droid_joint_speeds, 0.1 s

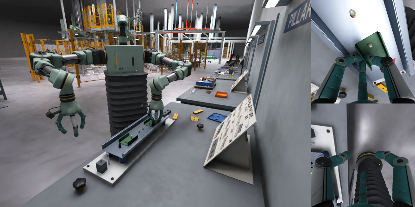R joints 88 50 -101 84 -117 92 -10, 542 -352 135, 0 1 -100, -96 -28 0, 69, tips 0 -42 147, 37 21 147, -37 21 146. L joints 79 23 -98 92 -126 92 -98, 494 83 80, -4 -2 -100, -77 -64 4, 4, tips 0 12 147, 7 -5 145, -7 -5 146. Torso joints 448. Base. Camera 1271 -225 492, -88 35 -33, 37 93 1

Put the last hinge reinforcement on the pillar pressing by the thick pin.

[0.00, 0.00, 0.00, 0.01, 0.00, 0.00, 0.00, 0.52, 0.000, 0.000, 0.000, 0.000, 0.000, 0.000, 0.000, 0.000, 0.000, 0.00, 0.00, 0.00, 0.02, 0.00, 0.01, 0.02, 0.91, 0.000, 0.045, 0.001, 0.042, -0.024, 0.006, -0.047, -0.024, 0.001, 0.000, 0.000, 0.000, 0.00]
